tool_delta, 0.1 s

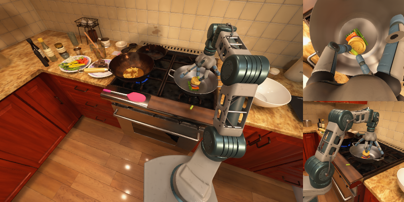R 305 488 596, 0 100 0, -9 0 100, 26, tips 0 -21 158, 117 0 143, 0 24 157, -121 0 141. Base. Camera 1529, 0 78 63, 100 0 0

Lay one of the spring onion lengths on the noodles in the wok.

R500500500500500500499t500499500i500500500m500499500r500500500 B500500500
